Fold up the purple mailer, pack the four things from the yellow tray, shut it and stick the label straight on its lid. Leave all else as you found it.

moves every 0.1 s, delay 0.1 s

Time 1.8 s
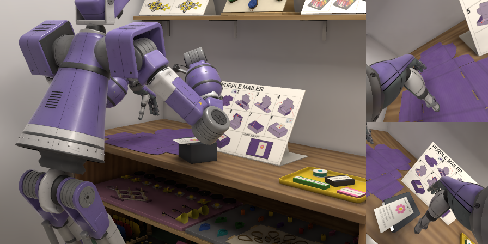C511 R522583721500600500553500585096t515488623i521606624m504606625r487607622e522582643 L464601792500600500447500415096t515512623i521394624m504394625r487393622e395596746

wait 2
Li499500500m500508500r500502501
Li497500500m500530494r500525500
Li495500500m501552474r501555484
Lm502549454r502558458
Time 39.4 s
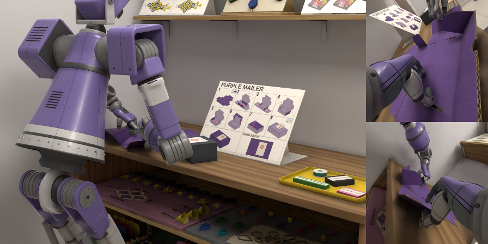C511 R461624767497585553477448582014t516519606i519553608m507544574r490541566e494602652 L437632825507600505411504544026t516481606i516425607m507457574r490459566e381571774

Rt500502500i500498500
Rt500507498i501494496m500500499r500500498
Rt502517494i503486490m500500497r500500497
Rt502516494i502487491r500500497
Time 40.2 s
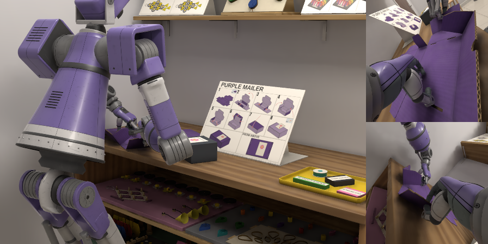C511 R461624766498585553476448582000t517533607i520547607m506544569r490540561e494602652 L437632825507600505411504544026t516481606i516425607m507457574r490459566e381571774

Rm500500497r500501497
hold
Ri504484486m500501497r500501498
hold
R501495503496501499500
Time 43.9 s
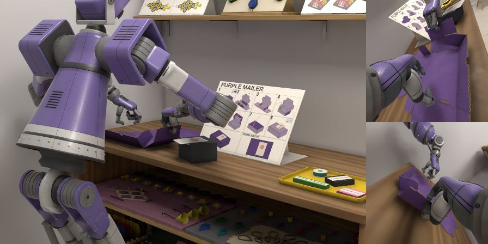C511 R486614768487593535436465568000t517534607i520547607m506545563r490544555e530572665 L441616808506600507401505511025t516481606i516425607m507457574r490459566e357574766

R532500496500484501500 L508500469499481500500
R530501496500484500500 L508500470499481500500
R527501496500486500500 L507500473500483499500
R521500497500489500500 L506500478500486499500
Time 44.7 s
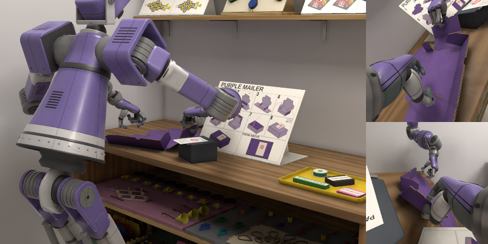C511 R505613765475592529417464543000t517534607i520547607m506545563r490544555e531570671 L446616789504600508404506471025t516481606i516425607m507457574r490459566e351580757

hold
hold
R499501499
hold
hold
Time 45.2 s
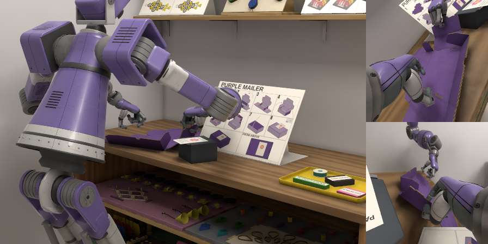C511 R505613765475592529417464544000t517534607i520547607m506545563r490544555e531570671 L446616790504600507404506471025t516481606i516425607m507457574r490459566e351580757

Rt499510493i505482481
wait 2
Rt499505498i502490491
Rt500501500i500499500
Rt500499500i500501500
Rt500498500i500502501
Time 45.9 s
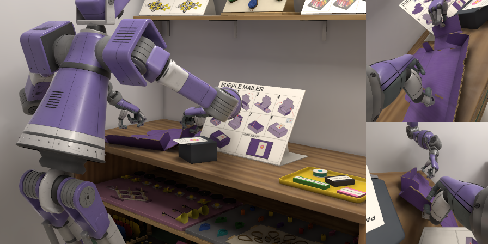C511 R505614765475592529417464544000t517533608i520548608m506545563r490544555e531570671 L446616790504600507404506471025t516481606i516425607m507457574r490459566e351580757

Rt500497499i500502500
Rt500497500i499502501
Rt500493501i498511500m500499504r500498504
Rt500495500i498512500r500499505
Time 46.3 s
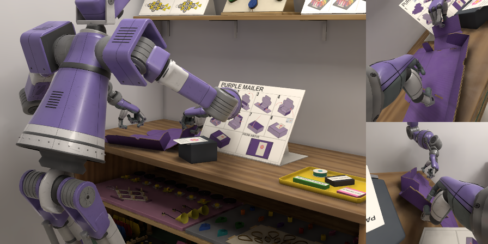C511 R505614765475592529417464544003t517530607i519551608m506545563r490543556e531570671 L446616790504600507404506471025t516481606i516425607m507457574r490459566e351580757

Rt500499499m500499507r500499505
Rt501503499i500503500r500499505
Rt500504500m500500506r500499505
Rt500504500m500500502r500499504
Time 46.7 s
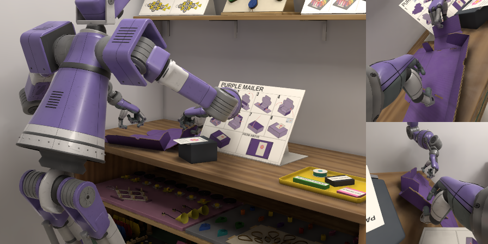C511 R505614765475592529417464544009t517528607i518562608m506543571r490541563e531570671 L446616790504600507404506471025t516481606i516425607m507457574r490459566e351580757

R501493499t500503500m500500502r500499502
R502481498m500501502
R499474501 L493498497500500499500
R491477506 L482495493500501497500
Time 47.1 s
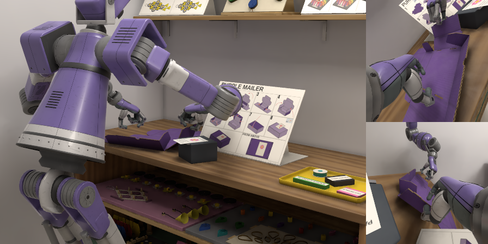C511 R505609764475592529417464544006t517531607i518562608m506543574r490540566e532569670 L446616789504600507404506471025t516481606i516425607m507457574r490459566e351580757

R480487513499500499500e501494512 L468497489500501493500
R470499519497501497500t500501500 L456503485500502487500
R466511521495504494500 L459513484500502486500
R465519521492507491500 L469523488500501489500
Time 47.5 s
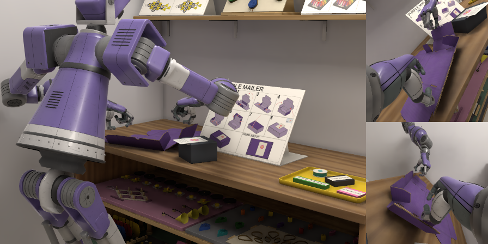C511 R496605770479594526417468546006t517532607i518562608m506544574r490540566e532566675 L432616784517598508406519473025t516481606i516425607m507457574r490459566e334571751

R469524520490509489500 L483529493499500494500
R470526520489509488500 L492528497
R472527518490508489500 L498522500
R477527515492507491500 L500511501
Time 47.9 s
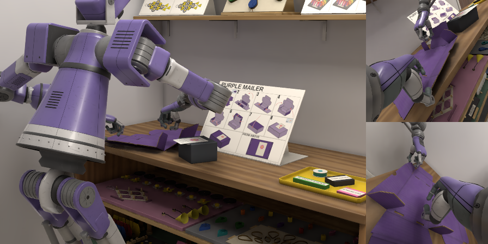C511 R484616778496599514420489559006t517532607i518562608m506544574r490540566e527566687 L426626781525597507407526473025t516481606i516425607m507457574r490459566e326565745

R485530510495505494500e485504519
R492532505
R497529501 Lt500501501
R499522500
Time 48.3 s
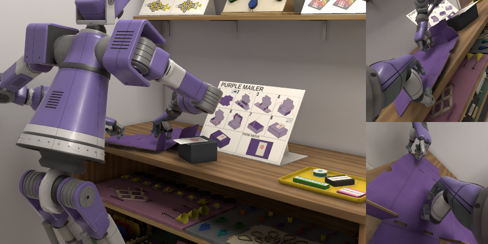C511 R478628782504600507423498564006t517532607i518562608m506544574r490540566e521568696 L426628782525597507407526473025t516481606i516425607m507457574r490459566e326566745

R500515500
R500512500
R501511499
hold
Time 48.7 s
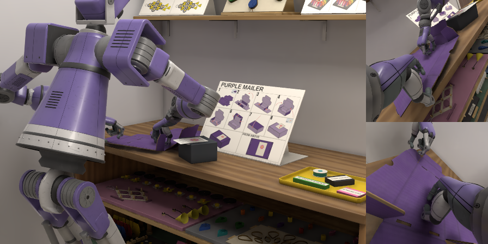C511 R478633782504600508423497564006t517532606i518561607m506544574r490540566e518571696 L426628781525597507407526473026t516481607i516425607m507457574r490459566e326566745

hold
Rt500501501i499500501m500500499 L499498498501502495500t501501500
Rt501504500i500497500m500500497r500500498 L498496494503504489500
Rr500500497 L498495493503503487500e492475509
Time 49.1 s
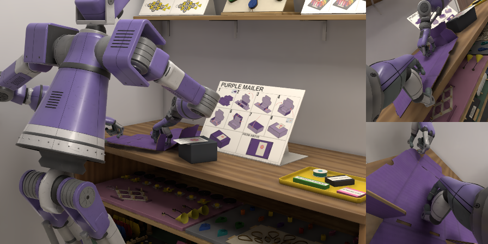C511 R478633782503600508423497563005t517533605i518561606m506544574r490540566e518572696 L426627780530595508408530476026t516482607i516425607m507457574r490459566e326564745

Rt501503500m500500497r500500497 L500497495503501489500e494501489
Rm500500497r500500497 L498497496503499489500t500499500e494527462
Rt500500501i500500501m500500497r500500497 L496498493503499489500
Rm500500497 L497498492504496488500
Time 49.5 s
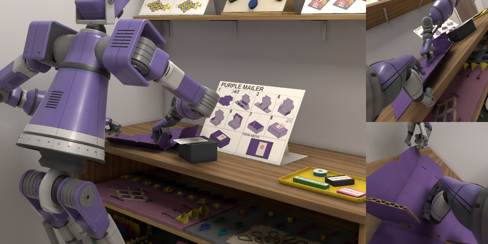C511 R478633782503600509423497563001t518536604i519559605m506544570r490540561e518572696 L425625778545589511414547478026t517482607i516425607m507457574r490459566e323564740

Rt500499502i500500502r500501499 L501500490504493487500
R502509497t500498502i500501502 L508503489503489491500
Rm500500502r500501501 L519504490501487496500e500499505
Rr500500502 L524503491500486499500e495478548
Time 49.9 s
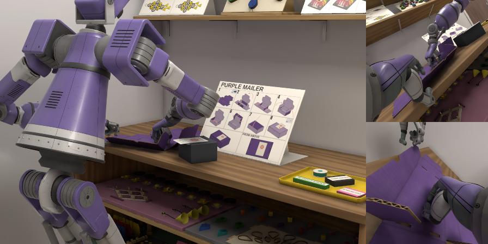C511 R478633782503600509423497564001t518536604i519560605m506544567r490541560e518572696 L427625774556580521425559471026t517481607i516425607m507457574r490459566e325579718

Rt500497502i499501502m500500503r500499503 L521505492499484502500e501480554
L515504493499486502500e508495532
Rm500500502r500500502 L507505496499492503500e507502512
Le503501503
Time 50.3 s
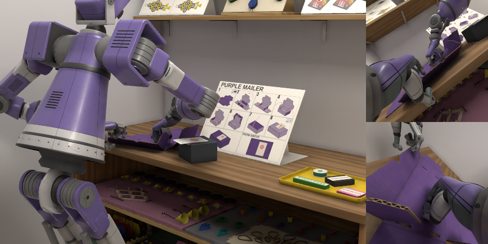C511 R478633782503600509423497564001t518536604i519560605m506544570r490540563e518572696 L435627771549582531431558456026t517481607i516425607m507457574r490459566e326573734

Rt500498502
hold
Ri500501502m500500499r500500499
hold
L501499501
hold
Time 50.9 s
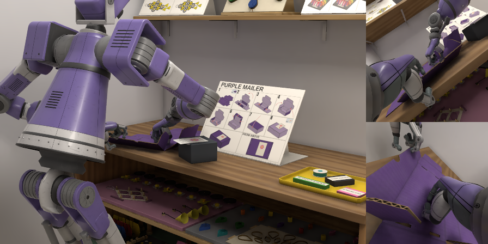C511 R478633782503600509423497564001t518536604i519560605m507544571r490541563e518572696 L435627771548582531431557455026t517481607i516425607m507457574r490459566e327574735

hold
hold
L506498506500507500500
L512495510500514500500
Rm500500501 L514492513500518500500
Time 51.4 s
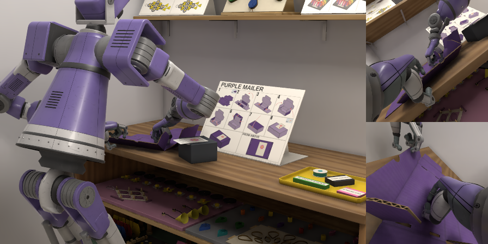C511 R478633782503600509423497564001t518536604i519560605m507544570r490541563e518572696 L436627772549582529430557458026t517481607i516425607m507457574r490459566e327573736

L513492513500518499500
L511490511500518497500
L510490508501517496500
L509489509501517496500
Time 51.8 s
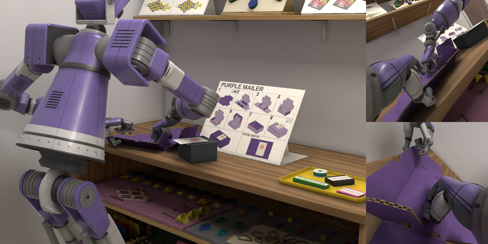C511 R478633782503600509423497564001t518536604i519560605m507544571r490541563e518572696 L442623776557581516422559477026t517481607i516425607m507457574r490459566e330573742

L510490510501516496500t499500500
L510490512500516496500
L510491512500514497500
L507494509500509498500t499499499
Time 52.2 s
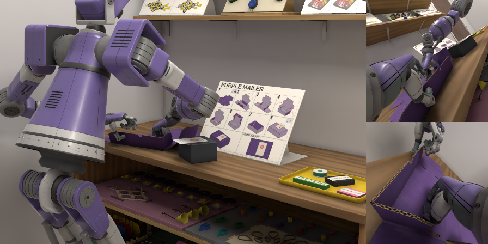C511 R478633782503600509423497564001t518536604i519560605m507544571r490541563e518572696 L446619779563577503423563497026t517482607i516425607m507457574r490459566e336579742

L503498504
Lt498499499
L499501500500500501500
L493505496500499505500t499499499
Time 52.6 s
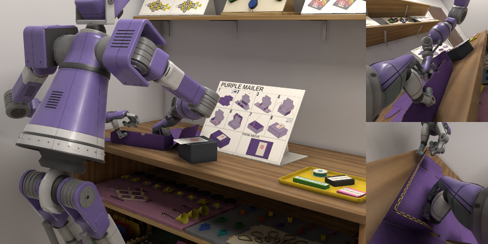C511 R478633782503600509423497564001t518536604i519560605m507544571r490541563e518572696 L447617781565576498424565503026t517482606i516425607m507457574r490459566e339581745

L486510492500498509500t499499499e483479506
L479513493500497511500t499500500
L476513497500496511500
L474512504500495509500
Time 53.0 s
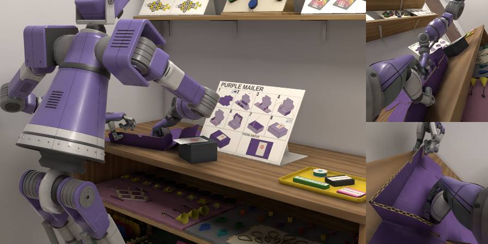C511 R478633782503600509423497564001t518536604i519560605m507544571r490541563e518572696 L442621778556583500417556501025t516481606i516425607m507457574r490459566e334574747

L474510509500495508500
L476508512500495506500
L481506510499496505500
L489504506
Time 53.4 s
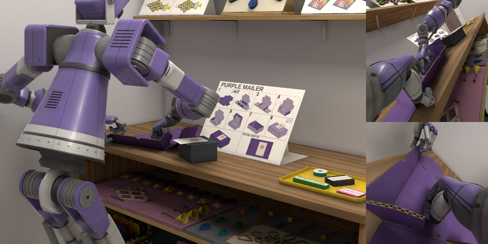C511 R478633782503600509423497564001t518536604i519560605m507544571r490541563e518572696 L431625781547588504412547495025t516481606i516425607m507457574r490459566e328566747

L496502503500499501500
hold
L501500500
hold
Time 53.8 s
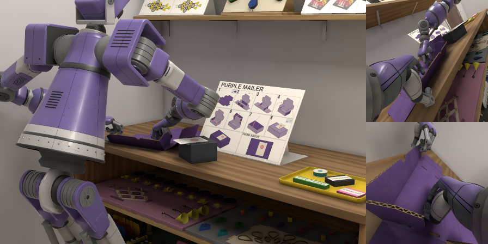C511 R478633782503600509423497564001t518536604i519560605m507544571r490541563e518572696 L427626783544590504411544492025t516481606i516425607m507457574r490459566e327565746

L501500502500500501500
L504499511500501505500
L509496520499503508500
L514490522499507508500
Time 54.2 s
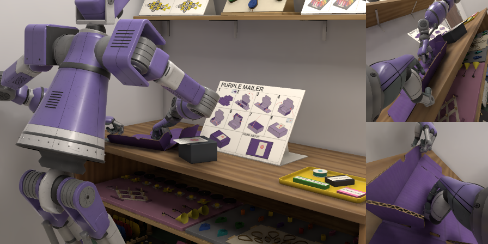C511 R478633782503600509423497564001t518536604i519560605m507544571r490541563e518572696 L428626784542591504410542493025t516481606i516425607m507457574r490459566e328564749

L517487516499512506500
L521485510500516504500t502500500e525507521
L523487505500517503500
L523489499500518499500t502500500
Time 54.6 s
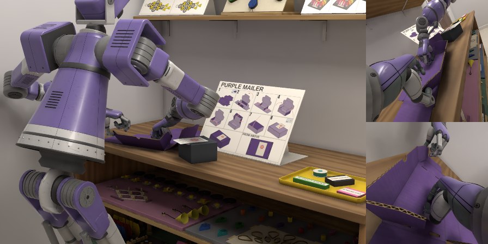C511 R478633782503600509423497564001t518536604i519560605m507544571r490541563e518572696 L434621791534594497406534507026t516482606i516425607m507457574r490459566e337564758

L522491494499517496500
L522494490498516493500
L521497487497515493500t499499500
L519500483497514493500
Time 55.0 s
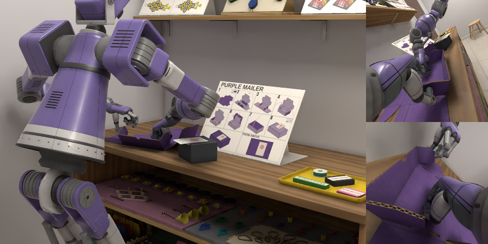C511 R478633782503600509423497564001t518536604i519560605m507544571r490541563e518572696 L444617788536592488412538529026t518482606i516425607m507457574r490459566e347570763

L517503481497513494500t498499500
L514507478497511494500
L511510477497509495500
L506513478t499500500
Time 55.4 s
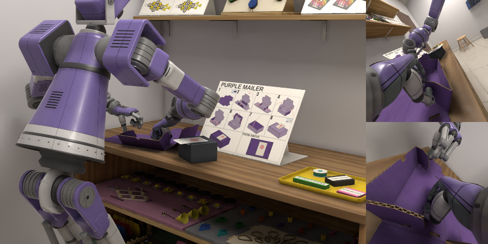C511 R478633782503600509423497564001t518536604i519560605m507544571r490541563e518572696 L451618780542588477423548543025t516481606i516425607m507457574r490459566e355576763

L503513481
L501508489
hold
hold
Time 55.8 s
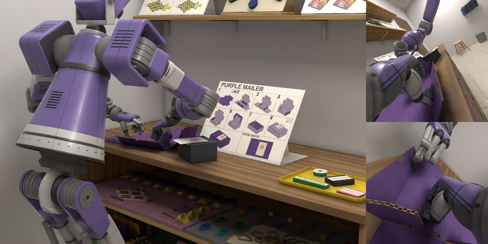C511 R478633782503600509423497564001t518536604i519560605m507544571r490541563e518572696 L453622772542587474426550546025t515481606i516425607m507457574r490459566e356579760

Lt501501500
L501498502
L504488507t501501501e502493507
L507477512t501500501
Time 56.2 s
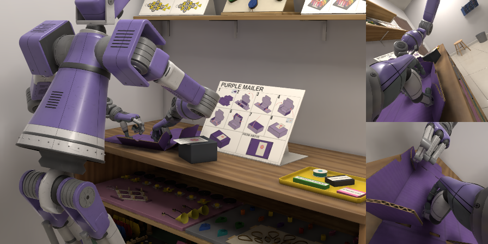C511 R478633782503600509423497564001t518536604i519560605m507544571r490541563e518572696 L453621772542587474426550545026t516482606i516425607m507457574r490459566e356579760

L508468519501500501500
L506467525503500502500
L501481535507499504500t500500499
L496499544512498505500
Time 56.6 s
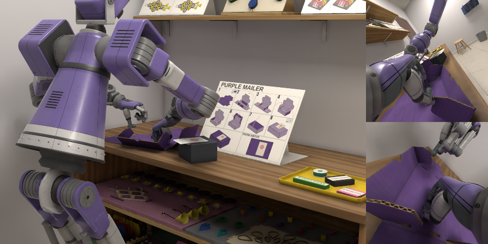C511 R478633782503600509423497564001t518536604i519560605m507544571r490541563e518572696 L455609781541588477425547547026t516482607i516425607m507457574r490459566e358574766

L494510548514498506500
L493513551515497507500
L493514550514497508500
L492514548514497508500e515489512
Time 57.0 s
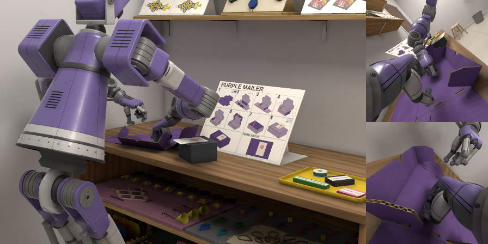C511 R478633782503600509423497564001t518536604i519560605m507544571r490541563e518572696 L452613802533594496420530552026t516482606i516425607m507457574r490459566e364570771

L492516548515497507500e516490510
L493519545515497507500e517493508
L494524535511498505500
L495528522506499503500
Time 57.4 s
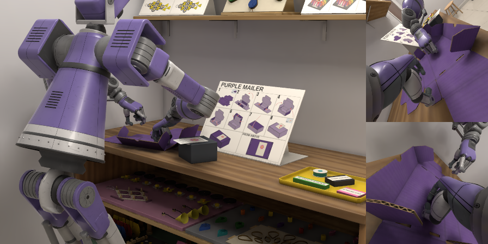C511 R478633782503600509423497564001t518536604i519560605m507544571r490541563e518572696 L448620822523596516416512553026t516482606i516425607m507457574r490459566e371566775

L497528511
L498524505
L499515502
hold
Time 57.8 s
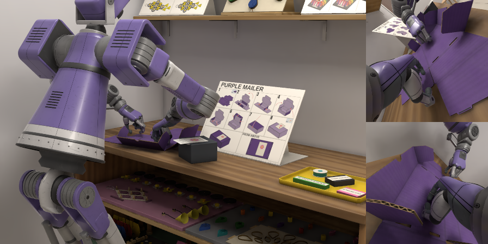C511 R478633782503600509423497564001t518536604i519560605m507544571r490541563e518572696 L447630826522596519416509553026t516482606i516425607m507457574r490459566e378569775

hold
L500501500
hold
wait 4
L502502501
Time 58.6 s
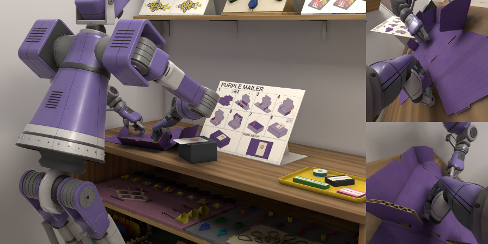C511 R478633782503600509423497564001t518536604i519560605m507544571r490541563e518572696 L447631826522596519416509553026t516482606i516425607m507457574r490459566e378569775

L504503500
L504505500
L504505499
L506504497
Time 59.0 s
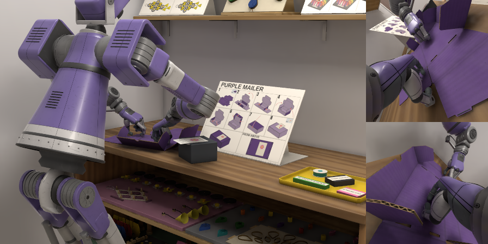C511 R478633782503600509423497564001t518536604i519560605m507544571r490541563e518572696 L448632826522596519415509553026t516482606i516425607m507457574r490459566e380569774

L508502495t501500500
L506499496
L503497498t502499500
L498497501
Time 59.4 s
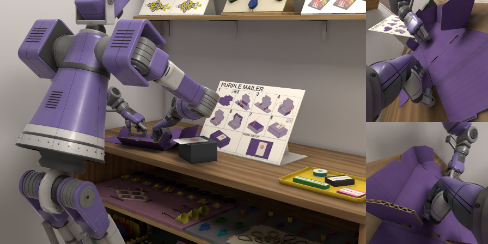C511 R478633782503600509423497564001t518536604i519560605m507544571r490541563e518572696 L449632825521596519415508553027t516483607i516425607m507457574r490459566e380570774

L495499503
Rr500500501 L496503503t499498499
L499506502t499500500
L504505498t499500500
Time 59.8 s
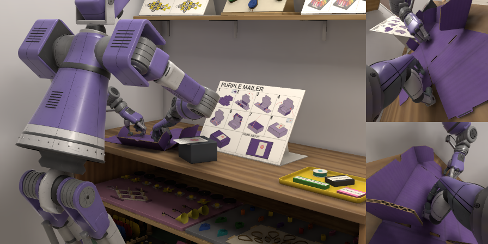C511 R478633782503600509423497564001t518536604i519560605m507544571r490541563e518572696 L448632826522596519416509553025t517481606i516425607m507457574r490459566e380570774

L507503496500500499500
L506501497499499492500
L503498499498499483500
L501497499498498479500
